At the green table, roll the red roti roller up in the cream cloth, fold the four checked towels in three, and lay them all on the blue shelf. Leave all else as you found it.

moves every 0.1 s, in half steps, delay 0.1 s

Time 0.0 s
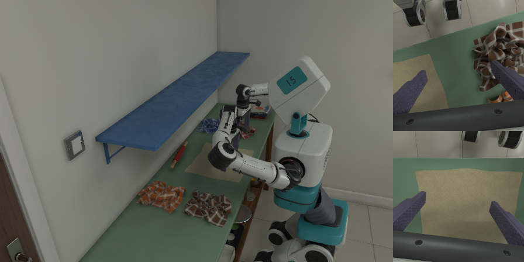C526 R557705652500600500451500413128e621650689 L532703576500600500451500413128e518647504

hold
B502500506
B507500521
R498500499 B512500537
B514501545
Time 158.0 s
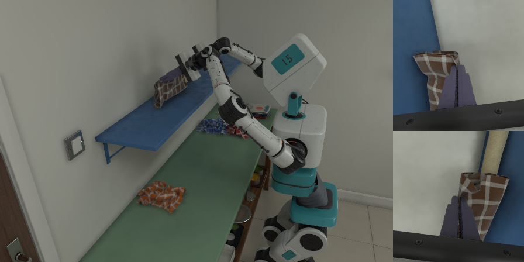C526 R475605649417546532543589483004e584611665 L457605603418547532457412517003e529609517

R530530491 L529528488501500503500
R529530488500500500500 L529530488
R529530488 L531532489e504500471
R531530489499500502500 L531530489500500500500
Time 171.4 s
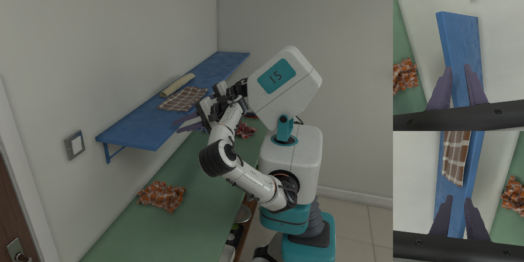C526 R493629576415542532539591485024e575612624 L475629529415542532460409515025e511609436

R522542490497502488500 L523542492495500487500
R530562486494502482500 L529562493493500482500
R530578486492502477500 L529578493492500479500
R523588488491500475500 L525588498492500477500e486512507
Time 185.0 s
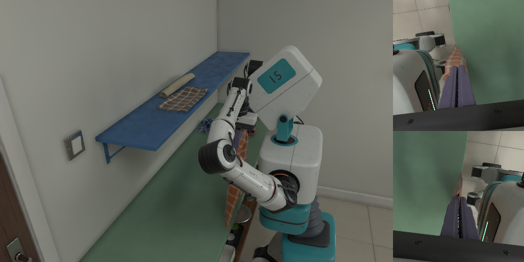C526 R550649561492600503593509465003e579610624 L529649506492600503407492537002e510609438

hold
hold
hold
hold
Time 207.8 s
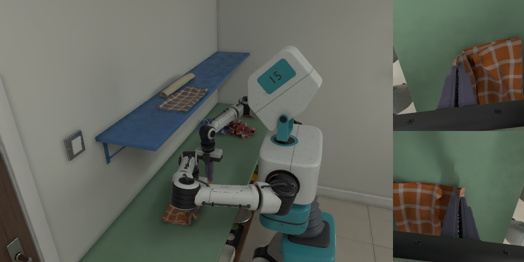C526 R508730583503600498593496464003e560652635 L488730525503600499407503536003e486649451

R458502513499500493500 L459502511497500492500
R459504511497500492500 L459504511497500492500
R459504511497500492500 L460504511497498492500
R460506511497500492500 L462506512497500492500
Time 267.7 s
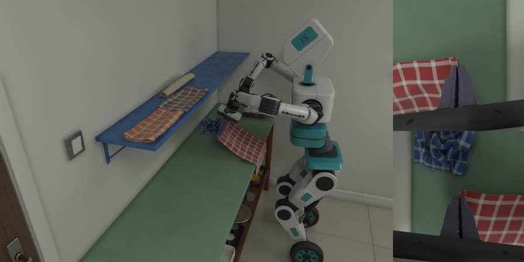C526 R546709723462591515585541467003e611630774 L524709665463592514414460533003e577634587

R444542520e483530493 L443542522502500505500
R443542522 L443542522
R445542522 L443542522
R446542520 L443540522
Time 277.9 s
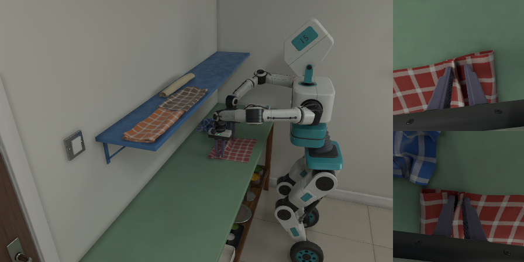C526 R548746724499600500593501464024e602656772 L526746665500600500407500536024e565654606

R492506503 L492506503
R492506503500500500506 L492506503500500500506
R491506505 L490506504
R492506503500500500505 L492506503500500500505
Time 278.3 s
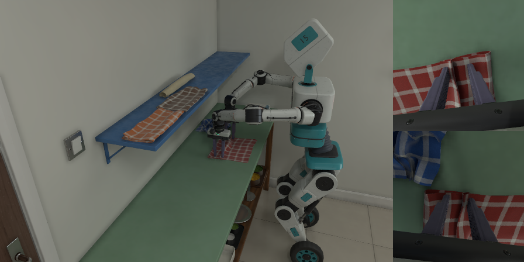C526 R547746724500600500593500464037e601657771 L525746666500600500407500536037e564654607

R491506505 L492506503
R492506503502500501503 L492506503502500501503
R490506504 L490506502
R491506505499500502500 L490506502
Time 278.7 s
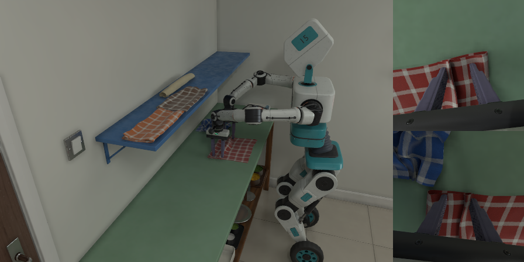C526 R546746724500600501593500464045e601657770 L524746666500600499407500536046e564655608

R491506505 L492506503
L493506501
hold
L497506501
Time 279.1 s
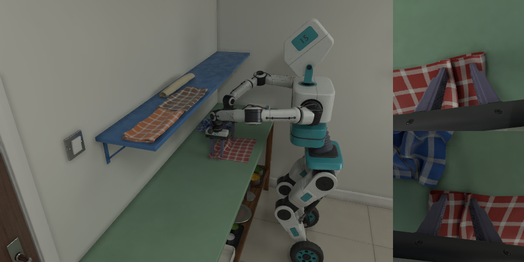C526 R545746725500600500593500464045e601658770 L523746667500600500407500536046e564655609

hold
hold
R497502503501500503490 L497502501501500503490
R497498501503500503490 L500498500501500503490
R502496501503500503490 L505498498501500503490
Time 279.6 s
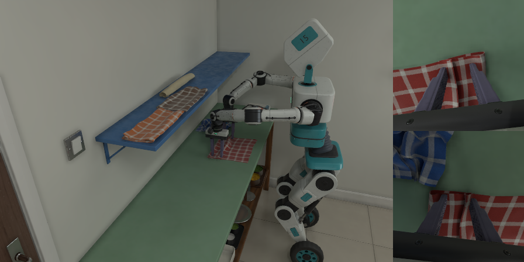C526 R545745725500600500593500464045e601658770 L523745667500600500407500536045e564655609

R508498497 L509498495503500503490
R512500497501500503490 L510498496503500503490
R512500497499500502490 L510498496499500502490
R510500498498500495490 L510500496496500494483
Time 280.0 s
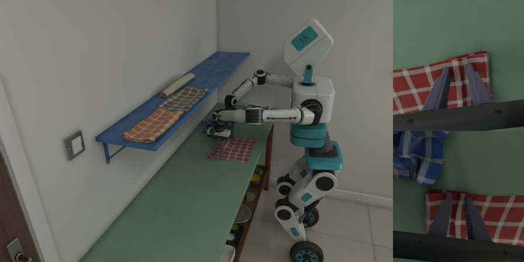C526 R547745724498600502593503464025e602656771 L524745666497600501407497536025e565654606

R508502497495500487500 L508502497495500487500e495502522
R506506496492500477500 L505506498492500479500
R503506499491500475505 L502506501491500475506
R501504498494500484500 L501504503494500482500
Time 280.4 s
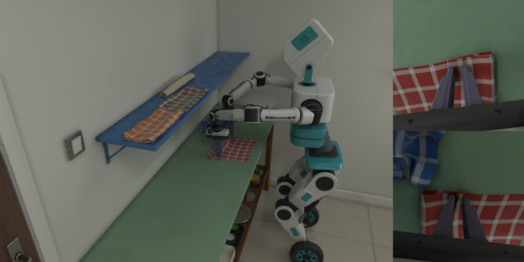C526 R548745724509600497593490464016e601659769 L526745665509600496407510536015e564655610

L502504501
hold
R497506501500500500507 L500506500500500500506
R496506500501500503500 L497506501501500503500
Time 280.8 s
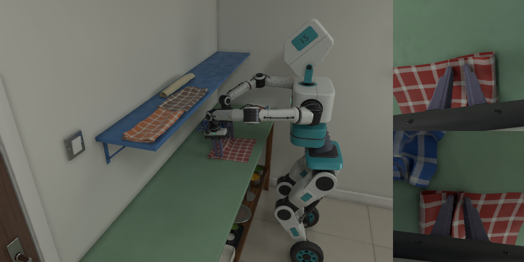C526 R548745724514599495592485464027e600661767 L526745665514599494408515535027e563657615

R492506503502500505506 L492506503504502506506
R491506505501500507500 L490506502503502508500
R491508505501500507507 L490508502503500508507
R491506505504500506500e502488501 L492506503
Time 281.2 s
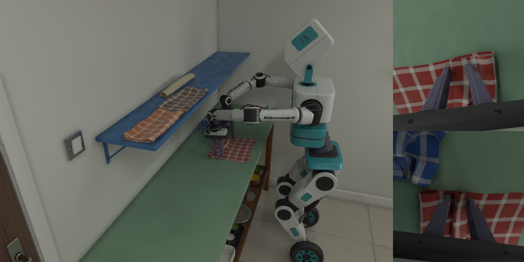C526 R547745724510599496593489464039e600660768 L525745666510599496407511536039e563656613

R491508505504500506506 L490508502502500505506
R490508504503500508500 L490508502503500508500
R491506505501500507507 L490508502503500508507
R491506505502500505500 L490508502502500505500
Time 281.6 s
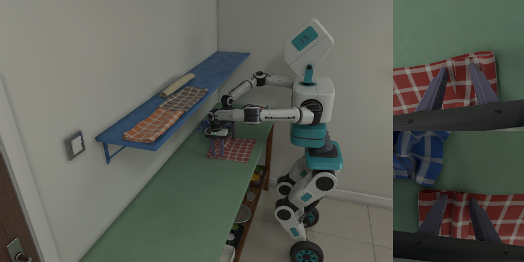C526 R546745724505600498593495464051e600658768 L524745666505600498407506536051e564656611

R491506507503500503506 L490508502502500505506
R491506505 L490508502
R491506505501500503506 L491508501501500503507
R491506505 L493506501
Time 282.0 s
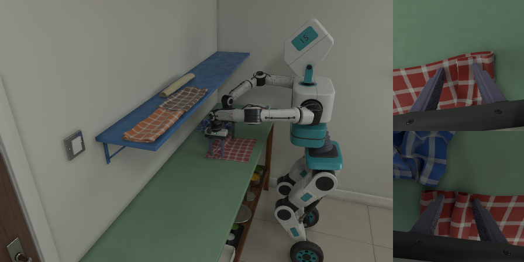C526 R544746725503600499593497464062e600658768 L522746667502600499407503536063e564656611

R491506505501502503505 L491506501500500500504
R491506505 L490508502
R491506505500500500500 L492508503502500501500
R491506505 L493506501
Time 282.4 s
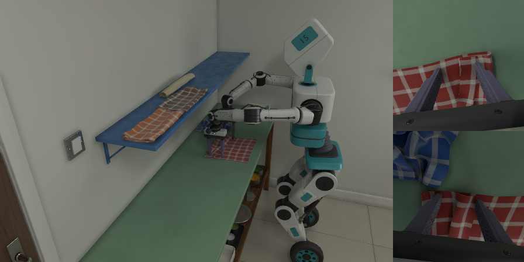C526 R543746725501600500593499463067e600658768 L521746667502600499407502536067e563656612

L493506501
R497506503
hold
hold
L497500501501500503485
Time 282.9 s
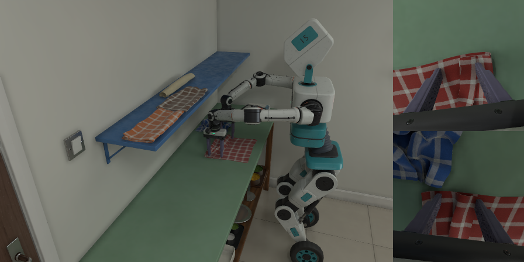C526 R542746726501600500593499464067e600659768 L520746668501600500407501536067e563656612

L495494502502500505470
L488492503
L482490507498500499460e497496523
L479494508498500495466e497498533
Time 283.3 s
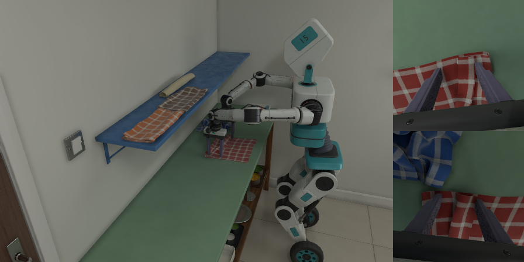C526 R542746726501600500593499464067e600658768 L519744668499600500407499536057e564655611

L476498510498500495500e496510535
L480502507e497512527
L482506507
L490510504500500500500
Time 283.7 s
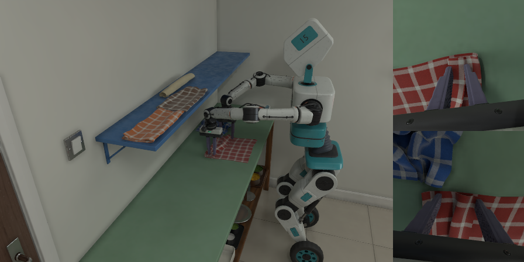C526 R542746726501600500593499464067e600658768 L514744670502600499407502536023e563657618

L497512503
L498512499
L498510499500500500506
hold
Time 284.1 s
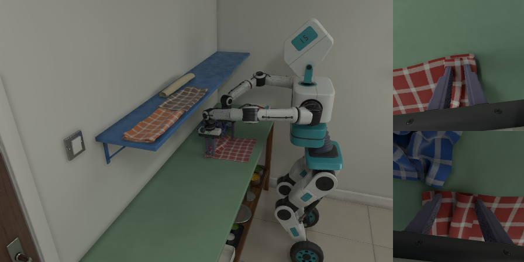C526 R542746726501600500593499464067e600658768 L513746670502600499407502536023e563659620

L500508500
hold
L501508498500500500507
L503508497
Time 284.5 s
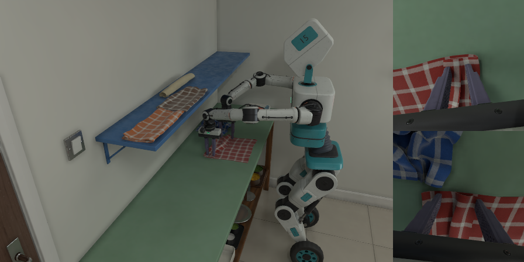C526 R542746726501600500593499464067e600659768 L513746671502600499407502536029e563659620

L508506497500500500507
L508508497
L508508497500500500507
L510506496500500500500
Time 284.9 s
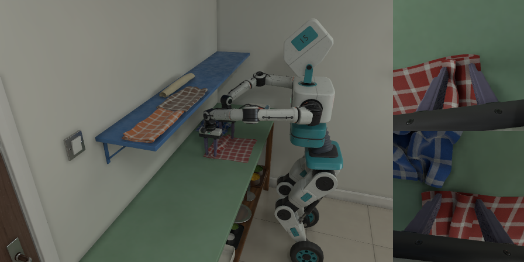C526 R542746726501600500593499464067e600659768 L514746670501600499407502536042e563658619

L510506496501500503507
L510506496
L509506495500500500507
L509506495
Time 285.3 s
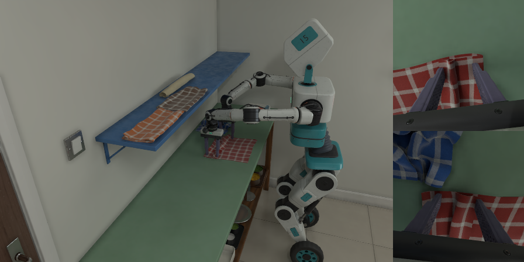C526 R542746726501600500593499464067e600659768 L515746670499600500407500536056e563657616

L509506495500500500508
L510506496
L510506496501500498504
L510506496
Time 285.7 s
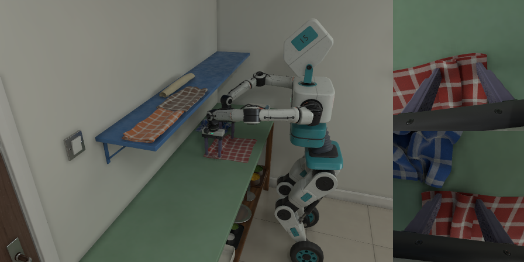C526 R542746726501600500593499464067e600659768 L517746669499600500407499536071e563657614

L509506495
L508506497
L506506496
hold
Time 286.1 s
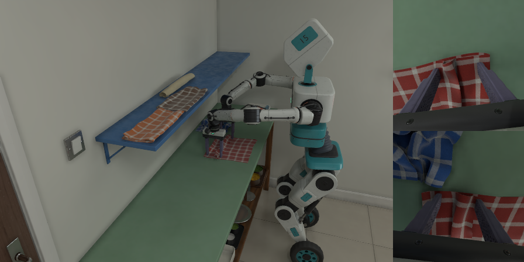C526 R542746726501600500593499464067e600659768 L518746669499600501407499536074e563656612

L503506497
L503506497498500499500
hold
hold
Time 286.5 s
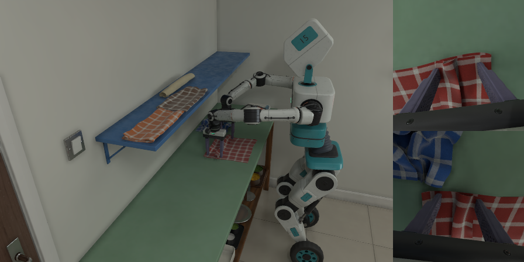C526 R542746726501600500593499464067e600659768 L519746668499600500407499536074e563656612

hold
hold
L500502500500500500500
hold
L500502500
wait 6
R499506502501500503507 L500500500500500500506
R502506501502500505514 L500502500500500500513
R504506500 L503504499
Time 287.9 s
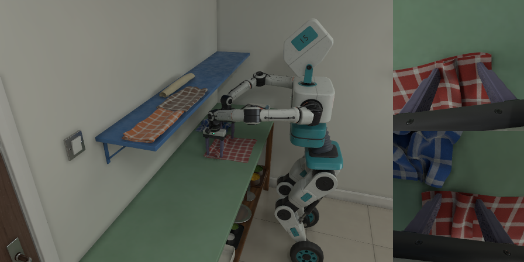C526 R542746726500600500593500464067e600658768 L519746668499600500407499536074e563656612

R507506499 L505506498
R510506498 L508506497
R510506498 L509506495
R507498499 L508498497
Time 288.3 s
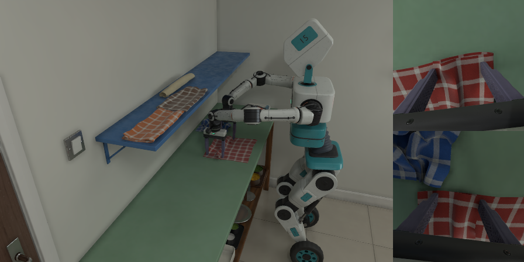C526 R543746726499600501593501463081e601658769 L520746668499600500407499536087e564656611

R505490498501500498500 L505490498
R505478498 L505478498
R510472498500500500477 L509470495500500500471
R518474494 L518474494
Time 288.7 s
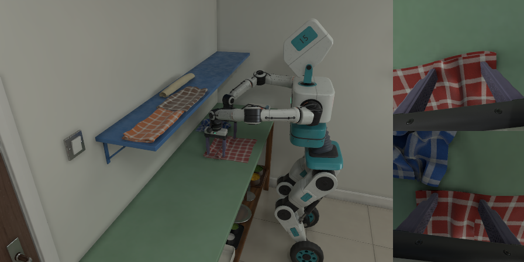C526 R544744725500600501593500463081e601656770 L521744667499600500407499536087e564654609

R523480492 L526480494
R530484491 L537486490
R540488489 L544488488e510480472
R547492487e511480515 L549492486e511482470
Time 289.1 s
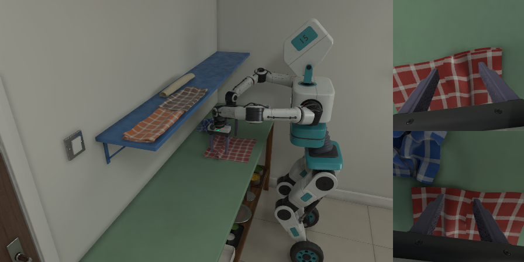C526 R549739724499600501593501463058e603653773 L527739666499600500407499536069e565651604

R552498485 L554496486e511488468
R555500484 L556502485e511492468
R556502485 L556502485e512492471
R556502485 L556500485e512494471
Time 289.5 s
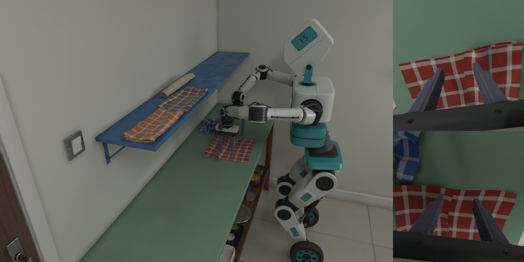C526 R560738720499600501593501463058e605649776 L538738663499600500407499536058e568648597

R556504485 L557502483e512496471
R555506484 L556506485e512492477
R552510485 L556512487
R544514488 L546514489
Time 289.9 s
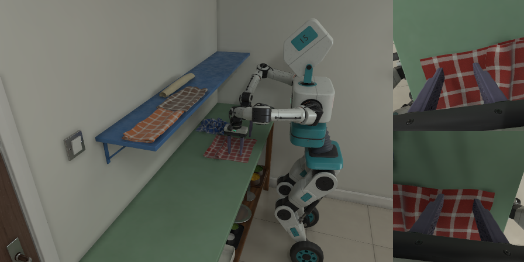C526 R572739717499600501593501463058e607648779 L550739659499600500407499536058e571646591

R535518489 L537518490
R527520492 L525520491
R518518494 L516518494
R507512499 L510512498
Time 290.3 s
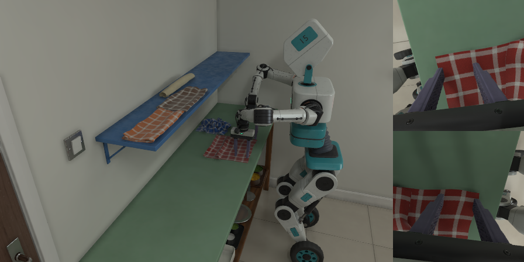C526 R580742714499600501593501463058e607649779 L559742657499600500407499536058e572647588

hold
hold
hold
R497502497498500499500 L498504499501500498500
R496504494 L496506498
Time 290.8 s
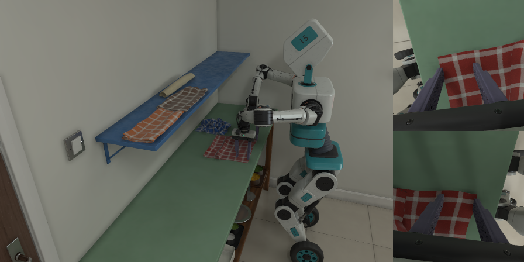C526 R581744714500600501593501463058e607650779 L560744656499600500407499536058e572648588

R495506491 L494508498
R494506493 L496506498
R497504497 L498504499
hold
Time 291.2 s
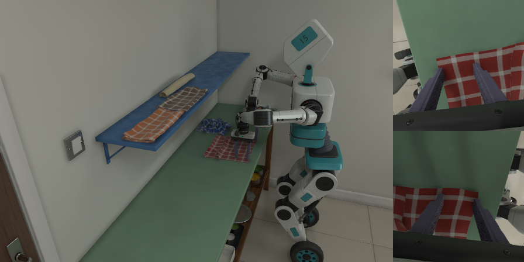C526 R580745713500600500593500463058e606651778 L559745656500600500407500536058e572649587

hold
hold
R500502500
R500506500 L500504500
R500508500 L500508500
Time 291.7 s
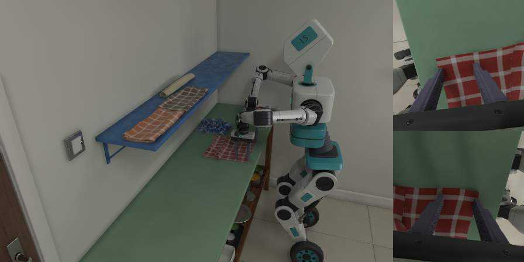C526 R580745713500600500593500463058e606651778 L559745656500600500407500536058e572649588

R500508500 L500508500
R500508500 L500506500
R500508500 L500508500
R498508499500500500494 L499508502501500498494
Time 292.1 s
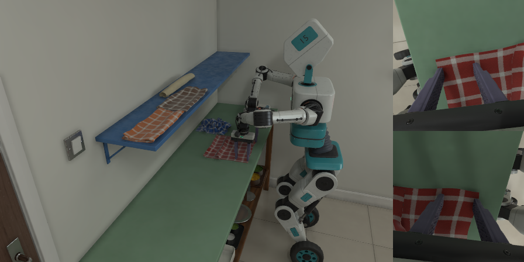C526 R580746713500600500593500463058e606652778 L559746656500600500407500536058e571650588

R497508501 L497508501
R496508500500500500490 L495508502500500500490
R493506501 L495506502
R492508503500500500494 L492506503500502500490
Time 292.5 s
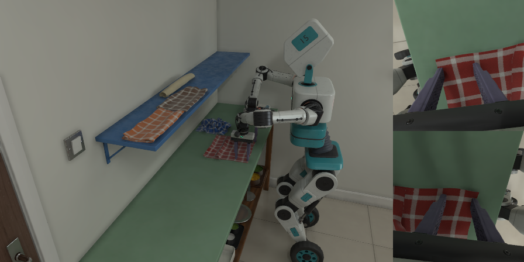C526 R580746712500600500593500463049e606652778 L559746656500600500407500536050e571650588

L495508502501500498494
R494506504500500500494 L495508502500500500490
R492508503 L495508502
R494508504500500500496 L496508500500500500494
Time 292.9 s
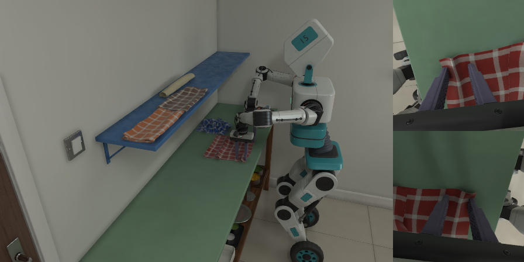C526 R579746713500600500593500464037e606652778 L558746657500600500407500536039e571650589

R492508503 L493508501
R492510503500500500494 L493508501501500498495
hold
R494508504500500500495 L495508502500500500495
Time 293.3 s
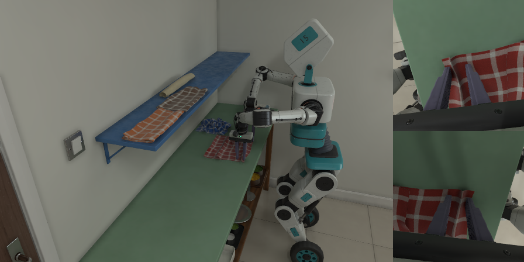C526 R578746713500600500593500464028e606652778 L557746657501600500407501536029e571650589

R492508503 L493510501
R494510504500500500495 L493508501500500500495
R492510503
R494510504500500500494 L495510502500500500495
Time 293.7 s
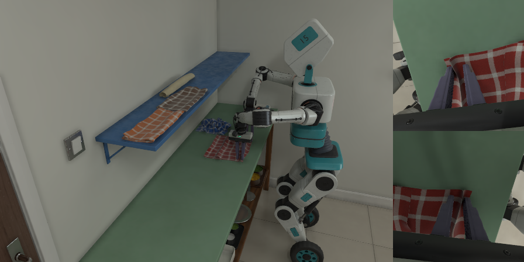C526 R578746713500600500593500464020e606652778 L556746657501600500407501536020e570650590

R492508503 L493510501
R494508504500500500495 L493508501502500501494
L490508502
R492508503500500500495 L490508502500500500495
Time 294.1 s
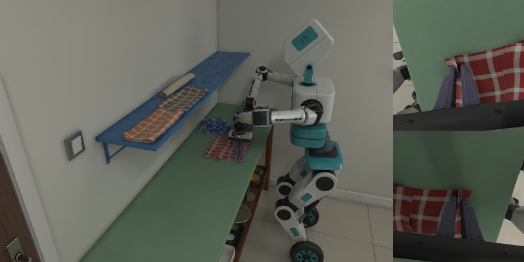C526 R577746714500600500593500464010e606652778 L556746657501600500407501536010e570650590

R489510506500500500495 L488508503500500500495
L488508503
R489508506
L490510502
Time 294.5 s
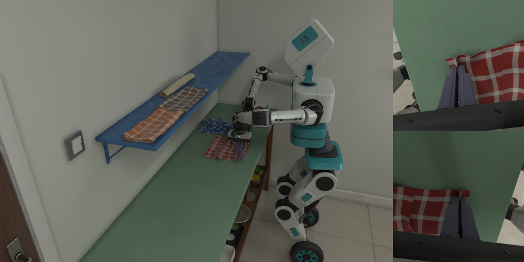C526 R576746714501600500593499464003e606653778 L555746658501600500407501536003e570650591

hold
hold
R492496503 L490494502501500503500
R491482505502502501500 L488480503503500503500
R491468505 L490466502
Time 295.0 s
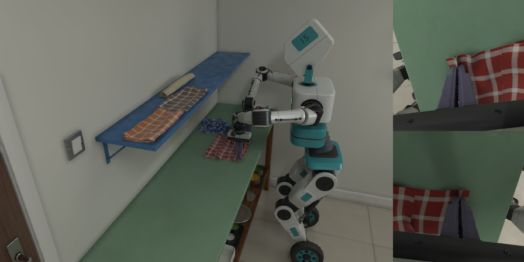C526 R575746714500600500593500464003e606653778 L554746658501600500407501536003e570650591

R490460504 L490458502
R481460503 L482460506
R475464507 L475462507
R471464507 L471464507
